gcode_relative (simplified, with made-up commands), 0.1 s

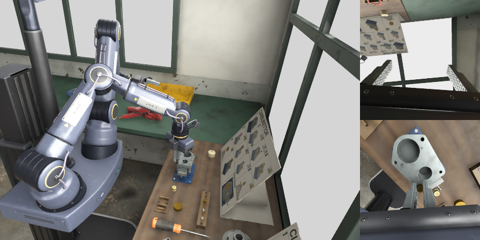R 430 113 93, 0 0 -100, 84 -55 0, 11. L 218 477 230, 98 1 -18, 2 98 18, 110. Base. Camera 564 -691 757, -14 85 -50, 98 20 5

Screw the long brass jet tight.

T1 G91 G1 X0.4 Y-0.2 Z0.0 A0.3 B-0.3 C-10.2 S0.2
